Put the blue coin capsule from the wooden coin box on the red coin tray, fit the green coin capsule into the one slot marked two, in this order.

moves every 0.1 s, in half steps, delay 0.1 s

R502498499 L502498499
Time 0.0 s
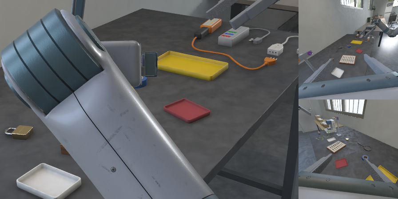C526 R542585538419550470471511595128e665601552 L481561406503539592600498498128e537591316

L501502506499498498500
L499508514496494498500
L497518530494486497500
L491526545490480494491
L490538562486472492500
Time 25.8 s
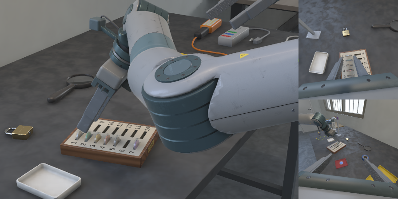C526 R542585539419550469471511595128e665601552 L465620476452586516531500595042e512563382

L554404434503500510500
L556406425504500511500
L550418431503500510500
L541434443502500508500e490472452
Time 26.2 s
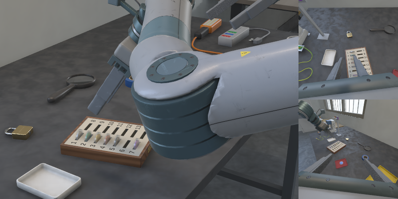C526 R542585539419550469471511595128e665601552 L474605466447583518531499595042e509559371

L529452459
L520468472499500503500
L513480483
hold
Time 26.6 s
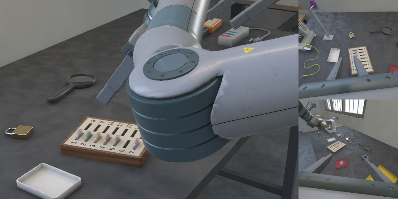C526 R542585539419550470471511595128e665601552 L478597460445581519532500595042e507555363

hold
hold
hold
hold
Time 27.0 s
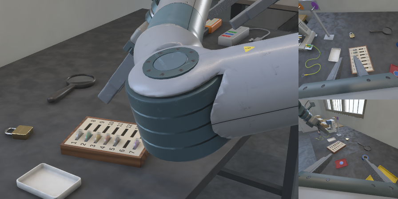C526 R542585539419550470471511595128e665601552 L479596459445581518532500595042e507554363

hold
hold
hold
hold
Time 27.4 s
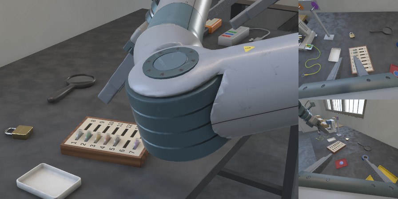C526 R542585539419550470471511595128e665601552 L479596459445581518532500595042e507554363

hold
hold
hold
hold
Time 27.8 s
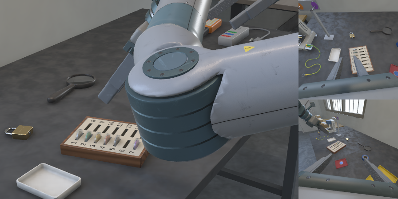C526 R542585539419550470471511595128e665601552 L479596459445581518532500595042e507554363

done
